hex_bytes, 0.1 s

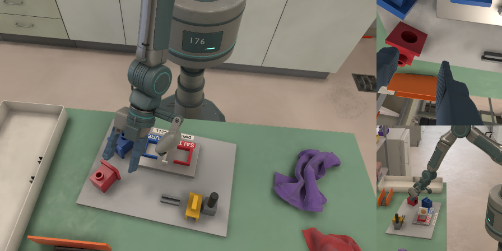R -105 657 312, -20 85 -48, 92 0 -38, 59. Camera 760, 6 83 56, 100 -7 0

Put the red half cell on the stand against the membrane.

7BF78881D8417F986C582
